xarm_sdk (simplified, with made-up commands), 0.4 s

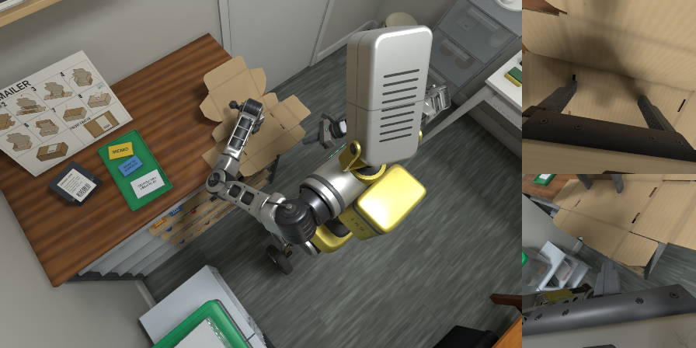R 270 -129 883, 46 59 -66, 67 -72 -18, 0. L 463 27 876, 14 0 -99, -4 -100 0, 110. Base. Camera 27 400 1921, 23 -26 -94, -66 -75 5
right.set_servo_cartesian([269.8, -128.6, 882.7, -164.3, -46.9, 31.1])
right.set_gripper_position(0)
left.set_servo_cartesian([462.6, 27.2, 876.0, -179.9, -8.0, -2.4])
left.set_gripper_position(847)
base.move(0.0, 0.0, 0.0)

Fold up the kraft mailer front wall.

right.set_servo_cartesian([262.0, -84.9, 856.0, -179.3, -54.2, 41.5])
left.set_servo_cartesian([462.7, 28.9, 866.4, -178.4, -8.0, -2.1])
left.set_gripper_position(849)
